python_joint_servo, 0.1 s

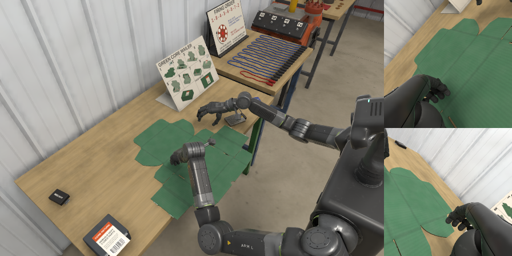R joints 52 28 -27 74 57 -52 -20, 684 -202 876, 33 18 -93, 78 50 37, 66, tips 15 9 125, 21 88 126, 4 91 125, -12 88 122, -27 91 109. L joints 58 13 -40 81 32 -85 20, 604 76 852, -9 2 -100, -95 30 9, 64, tips 15 -9 125, 21 -87 126, 4 -89 125, -12 -88 122, -28 -91 109. Torso joints 248. Base. Camera 152 605 1796, 43 -56 -71, -79 -61 0
right.servo_j([0.900, 0.482, -0.465, 1.294, 0.992, -0.914, -0.351])
right.gripper.move(0.066)
right.move_thumb(0.015, 0.009, 0.125)
right.move_index(0.021, 0.088, 0.126)
right.move_middle(0.004, 0.091, 0.125)
right.move_ring(-0.012, 0.088, 0.122)
right.move_little(-0.027, 0.091, 0.109)
left.servo_j([1.007, 0.235, -0.701, 1.408, 0.554, -1.483, 0.357])
left.gripper.move(0.064)
left.move_thumb(0.015, -0.009, 0.125)
left.move_index(0.021, -0.087, 0.126)
left.move_middle(0.004, -0.089, 0.125)
left.move_ring(-0.012, -0.088, 0.122)
left.move_little(-0.028, -0.091, 0.109)
torso.move(0.248)
base.move(0.000, 0.000, 0.000)

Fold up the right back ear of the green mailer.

right.servo_j([0.831, 0.491, -0.370, 1.225, 1.374, -0.788, -0.865])
right.gripper.move(0.056)
right.move_thumb(0.015, 0.018, 0.124)
right.move_index(0.021, 0.083, 0.126)
right.move_middle(0.004, 0.086, 0.125)
right.move_ring(-0.012, 0.087, 0.122)
right.move_little(-0.027, 0.090, 0.109)
left.servo_j([0.951, 0.222, -0.728, 1.535, 0.532, -1.504, 0.394])
left.gripper.move(0.051)
left.move_thumb(0.015, -0.021, 0.124)
left.move_index(0.021, -0.080, 0.126)
left.move_middle(0.004, -0.085, 0.126)
left.move_ring(-0.012, -0.086, 0.122)
left.move_little(-0.028, -0.088, 0.110)
